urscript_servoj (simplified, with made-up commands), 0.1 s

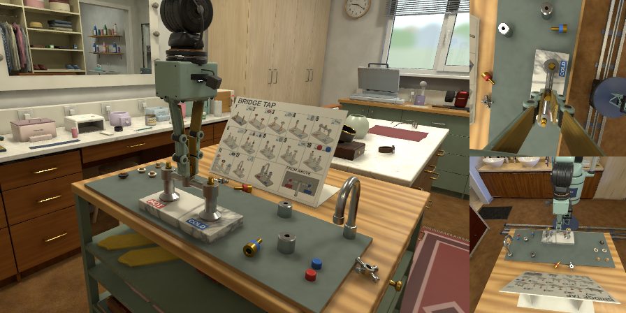R joints 12 43 101 0 36 79, 806 -161 1009, 0 0 -100, -100 1 0, 15. Torso joints 233. Camera 323 -681 1257, 75 59 -30, 63 -78 4
servoj([0.2047, 0.7584, 1.7567, 0.0010, 0.6248, 1.3708])
rq_move(233)
set_torso([0.233])

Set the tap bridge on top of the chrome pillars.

servoj([0.2045, 0.7596, 1.7556, 0.0001, 0.6268, 1.3716])
rq_move(217)
